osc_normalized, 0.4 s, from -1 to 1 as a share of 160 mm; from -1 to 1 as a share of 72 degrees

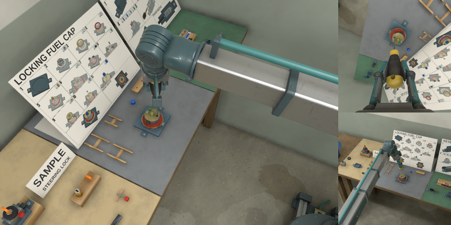R 775 -387 203, 3 -32 -95, 100 9 0, 32. Base. Camera 748 157 828, -2 -58 -81, -100 2 1

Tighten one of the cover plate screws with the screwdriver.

[-0.004, 0.003, 0.006, -0.002, 0.000, -0.227, 0.59, 0.000, 0.000, 0.000]
